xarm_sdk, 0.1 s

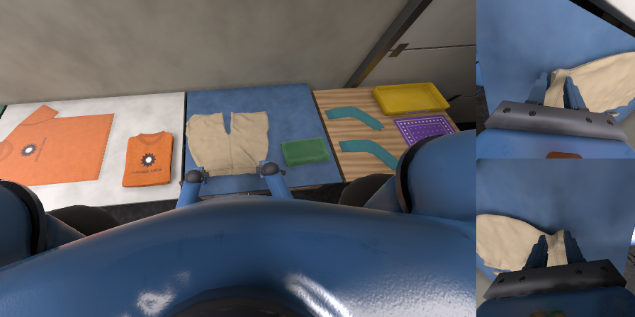R 378 -177 829, 34 0 -94, -94 8 -34, 34. L 377 167 829, 34 -1 -94, 94 8 34, 34. Base. Head -6 67. Camera 88 -6 1725, 38 -4 -92, -11 -99 0
right.set_servo_cartesian([377.5, -176.6, 829.1, -160.0, 1.7, -94.5])
right.set_gripper_position(310)
left.set_servo_cartesian([376.6, 166.9, 829.4, 160.2, 2.0, 94.4])
left.set_gripper_position(309)
base.move(0.0, 0.0, 0.0)
head.move(-6.1, 67.2)

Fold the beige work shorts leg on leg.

right.set_servo_cartesian([365.4, -174.2, 830.1, -163.0, 1.3, -95.1])
left.set_servo_cartesian([366.1, 166.0, 829.3, 163.2, 1.4, 94.9])
base.move(0.0, 0.1, 0.0)
